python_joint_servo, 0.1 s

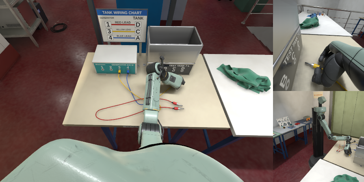R joints -32 28 80 -43 -91 109, 709 217 16, 46 13 -88, 28 -96 0, 13, tips 22 34 129, 23 79 131, 8 52 90, -13 48 80. Torso joints 591. Base. Head 39 55. Camera 87 46 741, 45 37 -82, 63 -78 0
arm.servo_j([-0.566, 0.483, 1.390, -0.754, -1.591, 1.901])
arm.gripper.move(0.013)
arm.move_thumb(0.022, 0.034, 0.129)
arm.move_index(0.023, 0.079, 0.131)
arm.move_middle(0.008, 0.052, 0.090)
arm.move_ring(-0.013, 0.048, 0.080)
torso.move(0.591)
base.move(0.000, 0.000, 0.000)
head.move(0.682, 0.952)

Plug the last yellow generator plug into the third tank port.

arm.servo_j([-0.559, 0.487, 1.349, -0.751, -1.557, 1.922])
arm.move_index(0.023, 0.079, 0.130)
arm.move_ring(-0.013, 0.048, 0.079)
